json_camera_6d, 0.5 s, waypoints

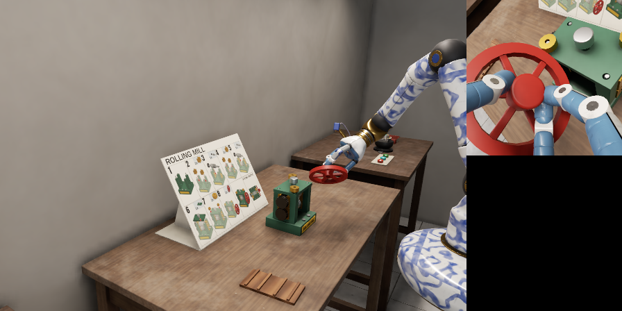R 310 46 1237, -77 62 -16, 20 47 86, 17, tips 0 -38 146, 4 2 146, -6 3 146. Base. Camera 1402, 1 -96 -28
{"arm": {"position": [0.310, 0.046, 1.237], "rotation": [-0.611, -0.628, 0.482, 0.198, 0.468, 0.861], "gripper": 0.017, "thumb": [0.000, -0.038, 0.146], "index": [0.004, 0.002, 0.146], "middle": [-0.006, 0.003, 0.146]}, "base": [0.000, 0.000, 0.000]}

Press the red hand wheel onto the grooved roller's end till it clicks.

{"arm": {"position": [0.323, 0.033, 1.356], "rotation": [-0.232, -0.189, 0.954, 0.468, 0.838, 0.280], "gripper": 0.029, "thumb": [0.000, -0.013, 0.137], "index": [-0.025, -0.014, 0.120], "middle": [0.023, -0.013, 0.121]}, "base": [0.000, 0.000, 0.000]}
